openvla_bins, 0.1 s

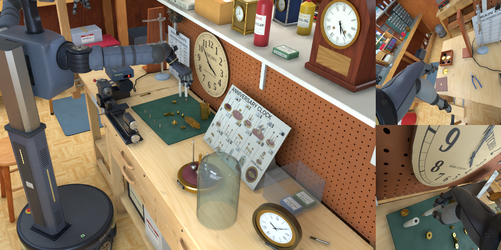R -10 -225 2197, 5 85 52, 93 15 -33, 7, tips 15 36 124, 23 58 125, 6 57 125, -10 42 57, -22 41 51. L -584 -637 2201, 0 84 54, -48 47 -74, 96, tips 15 12 123, 21 -106 124, 4 -106 125, -13 -107 122, -28 -104 102. Base. Camera 1111, 0 -84 -54

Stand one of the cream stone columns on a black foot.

129 123 125 128 128 128 0 128 128 128 128 128 128 128 128 128 128 129 128 128 128 128 128 128 128 128 128 128 255 128 128 128 128 128 128 128 128 128 128 128 128 128 128 128 128 128 128
